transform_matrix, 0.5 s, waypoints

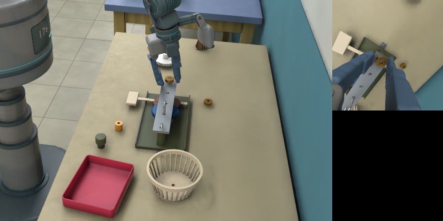R 586 -99 83, 19 8 -98, 92 34 20, 35. Camera 656 -1173 771, -7 80 -60, 99 12 5
matrix: -0.350 0.918 0.187 0.586 0.937 0.342 0.075 -0.099 0.005 0.201 -0.980 0.083; gripper: 0.035

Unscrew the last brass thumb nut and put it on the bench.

matrix: 0.289 0.939 0.188 0.586 0.957 -0.284 -0.054 -0.109 0.003 0.196 -0.981 0.082
